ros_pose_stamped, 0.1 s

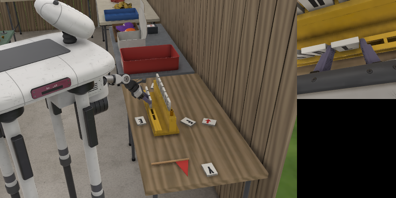R 769 255 91, 58 -33 -74, -50 -86 -1, 58. Base. Camera -350 -1081 1120, 55 66 -51, 76 -65 -2
pose: {position: {x: 0.7690, y: 0.2548, z: 0.0915}, orientation: {x: 0.900, y: -0.246, z: 0.349, w: 0.089}}
gripper: {position: 0.0579}
base: {forward: 0.0000, left: 0.0000, turn_left: 0.000}

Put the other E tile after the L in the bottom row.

pose: {position: {x: 0.7624, y: 0.2578, z: 0.0995}, orientation: {x: 0.900, y: -0.246, z: 0.348, w: 0.089}}
base: {forward: 0.0001, left: 0.0000, turn_left: 0.000}
